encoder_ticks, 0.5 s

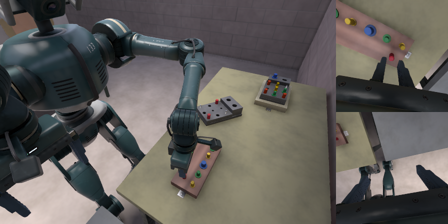R joints 125 62 -101 124 -65 98 -118, 339 -242 275, 0 0 -100, 0 -100 0, 110. L joints 89 14 -100 84 -90 80 -98, 478 18 72, 0 0 -100, 22 -98 0, 27. Torso joints 351. Base. Camera 625 -264 582, -44 63 -64, 84 54 -5
3470,2759,900,3463,1304,3160,705,110,3058,2211,908,3000,1021,2953,933,27,351,0,0,2048

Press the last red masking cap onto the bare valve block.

3470,2759,900,3463,1304,3160,705,110,3047,2210,903,2996,1012,2944,932,27,351,0,0,2048
